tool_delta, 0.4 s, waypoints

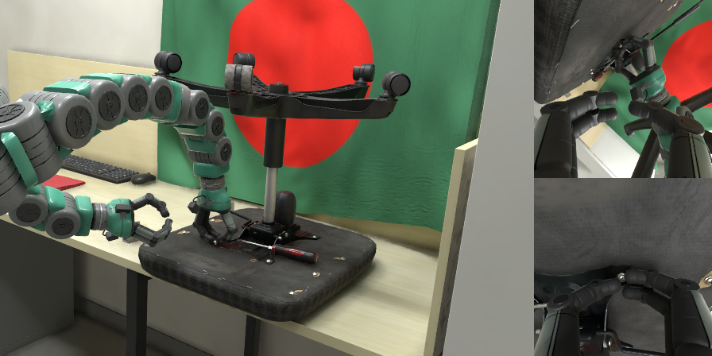R -89 520 1365, 11 99 8, -83 5 56, 2, tips 0 -11 130, 12 10 130, -12 6 130. L -193 434 1261, 89 13 44, -27 -63 73, 12, tips 0 15 129, 12 -14 130, -12 -14 130. Camera 591, 2 25 97, 100 -7 0

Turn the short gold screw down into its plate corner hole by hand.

R502494500500500615498t500503498i500498500m500500499 L500500500500500500501t500500500i500500500m500500500
